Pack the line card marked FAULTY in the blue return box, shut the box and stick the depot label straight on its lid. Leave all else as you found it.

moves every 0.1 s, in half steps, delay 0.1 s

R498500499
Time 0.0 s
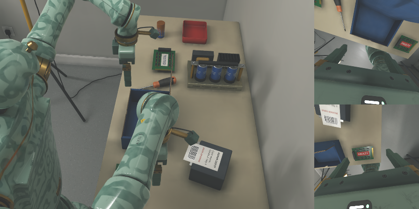C548 R505683356500600500503500400110e480627288 L482677438499600500503500400110e432628490

R492512499512502508500
R482530498532504523500 L498498499
R473540500553510536500
R467536506569518546500
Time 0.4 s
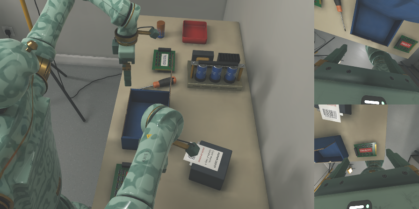C548 R501688356484596523498523403110e482639277 L482677438499600500503500400110e432628490

R465518516576528550500
R472494522574540551500
R486472525568548556500
R500454525561552558500e458588449
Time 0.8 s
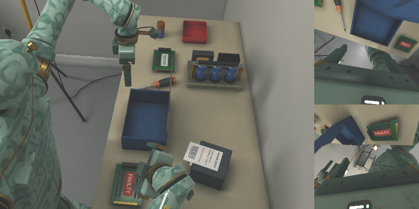C548 R496688360467558574456560433110e476666258 L482677438499600500503500400110e432628490

R516444522556554562500e462570462
R529438520550552567500
R541438515544550573500
R549442510540548578500
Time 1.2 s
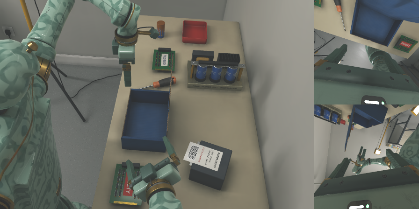C548 R502675364485513598411541480110e469679252 L482677438499600500503500400110e432628490

R556450508537544581500
R561458505534540584500
R563468506533536586500
R561482507530532590500
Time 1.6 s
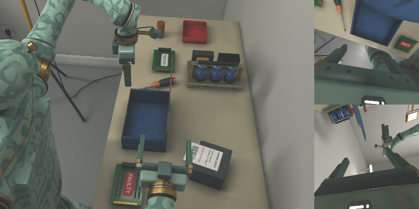C548 R515666366515489598403478513110e468684252 L482677438499600500503500400110e432628490

R558496508527530591500
R555510512525528590500
R550526514521528591500
R543540516516528593500e527448519
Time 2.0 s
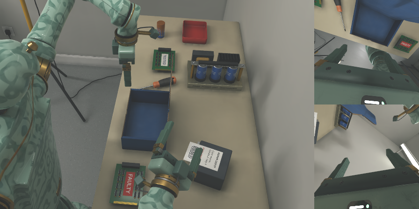C548 R527669369543493590445419520110e472677254 L482677438499600500503500400110e432628490

R532554517510530594500e528444524
R518568516503532594500
R499576515498532590500
R483578513491532585500
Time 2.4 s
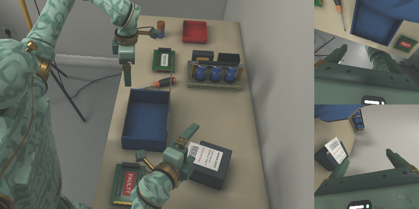C548 R532681372556522580507403521110e476668259 L482677438499600500503500400110e432628490

R463576509484532583500
R446574506479534579500
R429566500473534576500e521428559
R414556493470536572500e515422564
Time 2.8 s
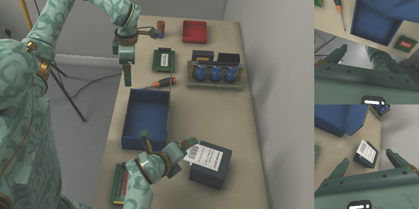C548 R523698374547564560567430522110e482655269 L482677438499600500503500400110e432628490

R401544489463538568500e510420573
R387530485458538564500e503422581 Le500500500
R386516482457536555500e497426581
R395504481458532545500e491436579
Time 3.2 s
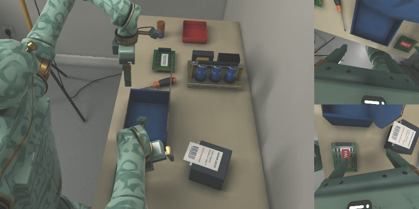C548 R497707369516596522598481509110e483634288 L482677438499600500503500400110e432628490

R413496482466526535500e489452566
R435494487473520525500
R460494493483512513500
hold
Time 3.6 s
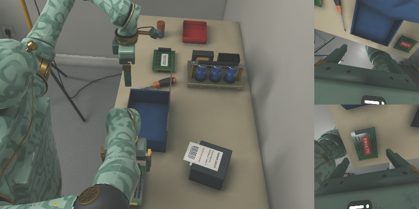C548 R483707366500600499600500495110e481626299 L482677438499600500503500400110e432628490

R496498501499500502500
hold
hold
hold
hold
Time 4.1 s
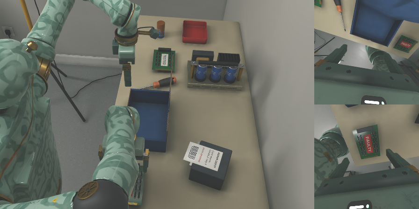C548 R482706366499600499600501494110e481626299 L482677438499600500503500400110e432628490

R499500502
hold
hold
R498502499
R500520500
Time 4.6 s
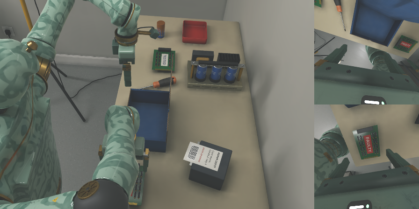C548 R482707366499600499600501494110e481626300 L482677438499600500503500400110e432628490

R504544501501502498500
R506570502501504498500
R506586502503504499500
R502580501
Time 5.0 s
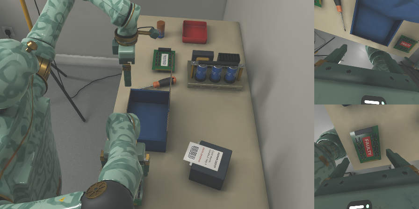C548 R483716367500600499600500493110e484631301 L482677438499600500503500400110e432628490

R500564500
R498544499
R498526499
R500510500
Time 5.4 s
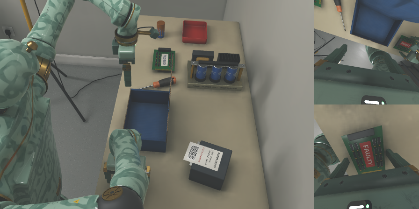C548 R484732367500600500600500492110e487642304 L482677438499600500503500400110e432628490

hold
hold
R498500499500500500482
hold
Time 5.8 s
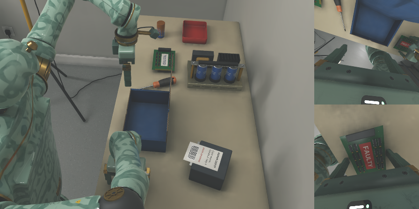C548 R484733367500600500600500492106e487642304 L482677438499600500503500400110e432628490

hold
R500498500
R500496500
R500486500
R500472500
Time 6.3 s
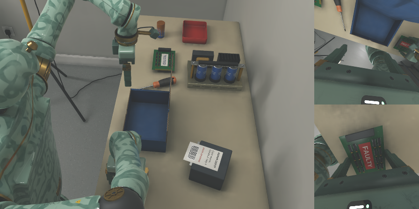C548 R484732367500600500600500492099e487641304 L482677438499600500503500400110e432628490

R504452499
R513434500500498500500
R528428498500496500500
R540432498500494500500
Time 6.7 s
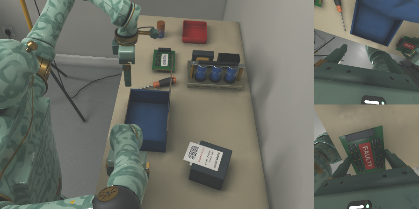C548 R486720367500600500600500493099e485634301 L482677438499600500503500400110e432628490

R540446500500494500500
R529466501498496499500
R515484501
hold
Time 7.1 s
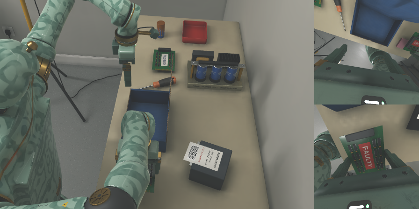C548 R493711367500600500600500497099e484632300 L482677438499600500503500400110e432628490

hold
hold
hold
B499501500
B497505499
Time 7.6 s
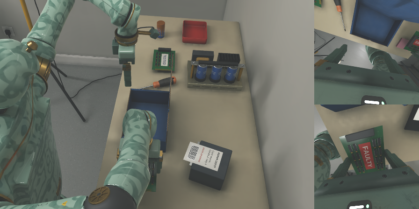C548 R494710367500600500600500497099e484632300 L482677438499600500503500400110e432628490

B495511498
B492516496
B489521495
B486526494
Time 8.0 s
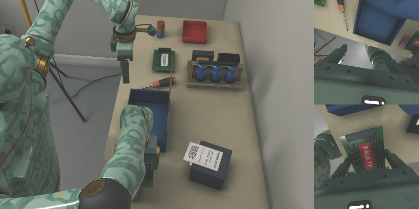C548 R490710373500600500600500496099e479632305 L479677444499600500502500400110e430628496

B484531493
B483534493
R499498502 B481537492
B480539492
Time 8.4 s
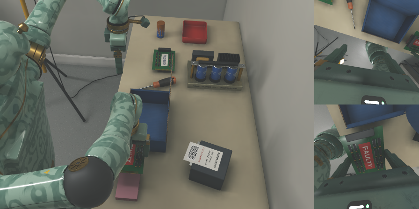C548 R482710385500600500600500494099e470632318 L473677456499600500499500400110e425628510

B479541491
B478542491
B478542491
B479542491
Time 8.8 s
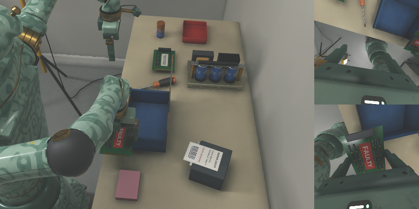C548 R474710399500600500600500491099e461632330 L466677470499600500497500400110e420628523

B480540491
B480538491
B482535492
B484532493
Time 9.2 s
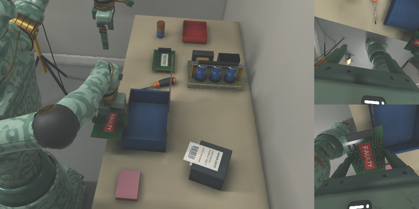C548 R464710416500600500599500488099e449632349 L459677487499600500494500400110e414628543

B486528494
B488523495
B490518496
B493513498
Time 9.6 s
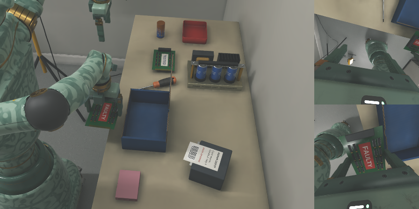C548 R460710425500600499599500486099e443632359 L455677497499600500492500400110e411628554

B496508499
hold
hold
hold
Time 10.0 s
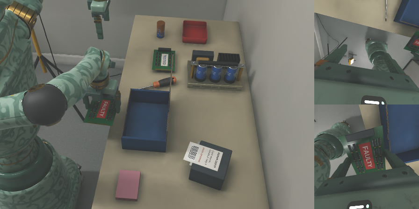C548 R459710427500600500599500486099e442632361 L454677499499600500492500400110e410628556

hold
hold
R518500502
R541502503500498500500
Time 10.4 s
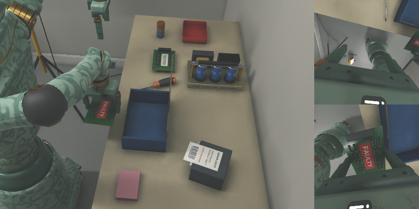C548 R461710427500600500599500486099e442632361 L454677499499600500492500400110e410628556

R572504506500496500500
R598504509501496498500
R608504510501496498500
R604504509501496498500
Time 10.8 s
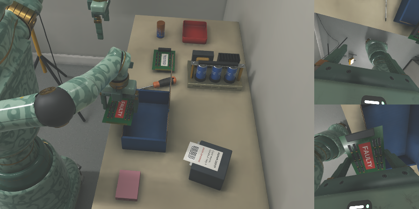C548 R477711429499600500599501489099e445638365 L454677499499600500492500400110e410628556

R580504507501496498500
R551502504
R525498502
hold
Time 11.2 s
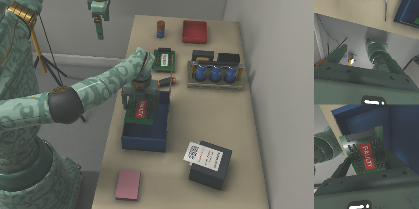C548 R493712430499600500600501491099e447647375 L454677499499600500492500400110e410628555

R499498502501498498500
hold
hold
R508508501
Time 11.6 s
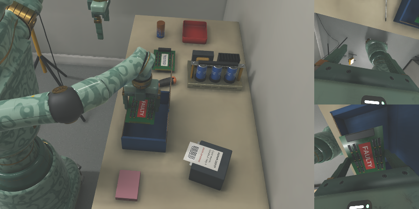C548 R493712430500600500600500492099e447647375 L454677498499600500492500400110e410628556

R518518502
R520536502
R518552502
R510564503e503536516
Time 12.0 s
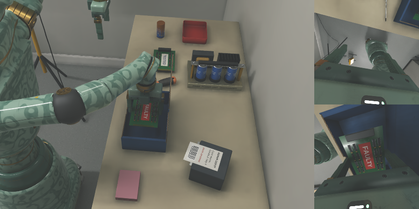C548 R497720431500600500600500492099e448654379 L454677499499600500492500400110e410628556

R502568501e503534511
R498560499
R499544497
R498528499
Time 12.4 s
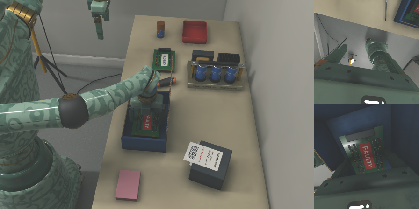C548 R498734431500600500600500492099e448661381 L454677498499600500492500400110e410628556

R499514502
R500504500
hold
hold
R498504499500500500510 L503500499500500500460
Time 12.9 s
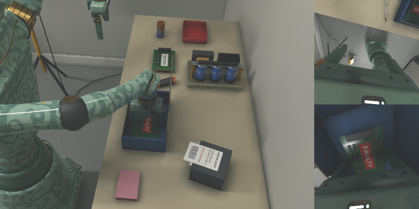C548 R498735431500600500600500492099e448662381 L454677498499600500492500400110e410628556

R498502499500500500506 L503500499500500500460e506508500
R498500499 L503500499500500500460e508510501
R500496500 L504500499500502500465e508508501
R500486500 L508500496500506500500e511508499
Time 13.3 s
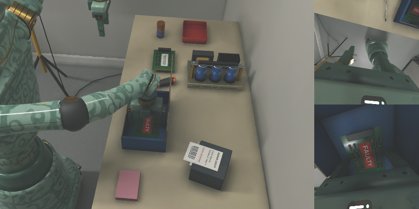C548 R498735431500600500600500492106e448662381 L455677498499600500492500400060e411629556

R498470499 L514502494499514497500e516512497
R497444497 L535504488497528497500e528516492
R492424491502500501500 L556508482497540497500e542514482
R480428472508500501500 L571512477495548496500
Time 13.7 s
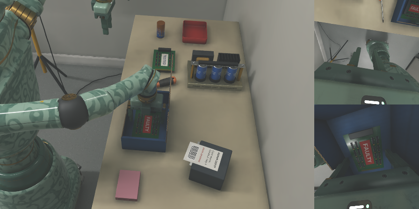C548 R498728431500600500600500492105e448658380 L460678497500600499480499402035e416632555

R466440449517500499500 L578514473494554494500
R456452427526500498500 L583514470494556494500
R453460411530500499500e460480344 L583514470496558494500
R463462400532498500500e446494350 L583514472496558492500
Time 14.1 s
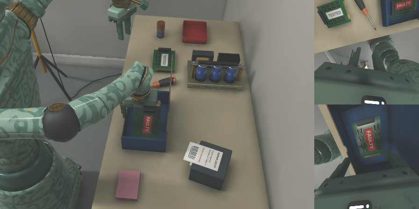C548 R491715421502599512600499492105e446648358 L477681492501600494443496418035e427635548

R476460398532498498500 L583514472494558492500
R497456398532500498500 L583514472494558494500
R519454401532500500500 L585514473494556494500
R545454412532500500500 L585514473494556492500
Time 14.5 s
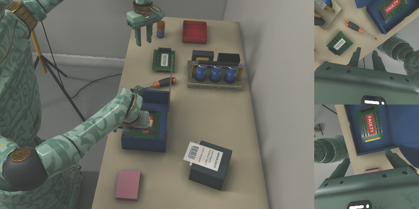C548 R488704396504592539600499492105e431651324 L498685485501599488411495455035e443642535

R566452427532500498500 L582514474494556492500
R580450446530500497500 L574512478496552492500
R587452465528500497500e542528547 L563510480496544494500
R570466485521500499500e543528556 L545508485497532495500
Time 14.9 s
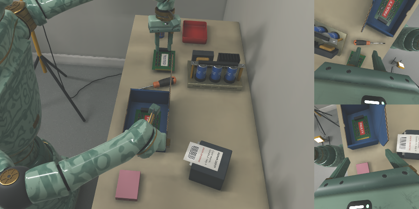C548 R504693381504580560600500493105e434657327 L515688480499599484400498495035e452648518

R547482498513502498500e533520547 L528504490499520496500
R522490503 L512500495499510496500
L503496499
R499498502500500500500
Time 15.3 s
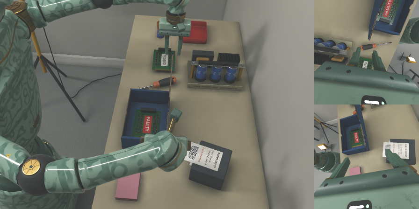C548 R513689380505574567600500492105e439659333 L520689478499598482400500508035e454649513

hold
hold
hold
hold
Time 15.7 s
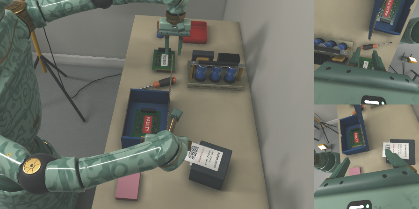C548 R513689380505574567600500492105e439659334 L520689478499598482400500508035e454649513

R498498499
L497496501
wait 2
L498500499
hold
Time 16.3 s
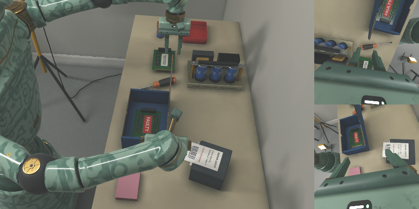C548 R513689380505574567600500492105e439659334 L520689478499598482400500508035e454649513

R498502506500500500460 L497500495500500500491
R501504517500500500460e504512506 L495500488
R503512528500500500460e508522513 L495504477
R507520538500500500461e507526517 L496510467
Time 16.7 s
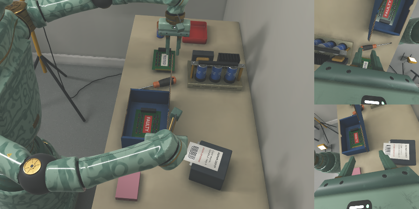C548 R513690382505574567600500492065e440661335 L520689476499598482400500508026e454649512

R505524542e509524518 L494512460
R504528541 L493514462
R502524534 L495512469
R500518525 L497510478
